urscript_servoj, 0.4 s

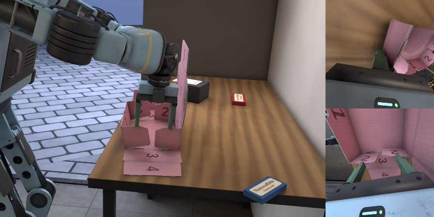R joints 88 26 -92 83 80 -82 -40, 494 -135 88, -8 -1 -100, 99 13 -8, 87. L joints 66 47 -73 88 88 -60 34, 475 212 36, 2 -46 -89, 4 -89 46, 0. Torso joints 488. Base. Camera 529 -1164 480, -1 95 -32, 100 3 5
servoj([1.5346, 0.4591, -1.6040, 1.4428, 1.3935, -1.4286, -0.6985]) # right
rq_move(54) # right
servoj([1.1447, 0.8235, -1.2722, 1.5372, 1.5301, -1.0426, 0.5890]) # left
rq_move(255) # left
set_torso([0.488])
set_base([0.000, 0.000, 0.0000])

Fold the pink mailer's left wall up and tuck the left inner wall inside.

servoj([1.5246, 0.4688, -1.6138, 1.4647, 1.3555, -1.3993, -0.6851]) # right
rq_move(73) # right
servoj([1.2206, 0.7957, -1.2709, 1.6344, 1.4714, -1.1238, 0.7552]) # left
rq_move(139) # left
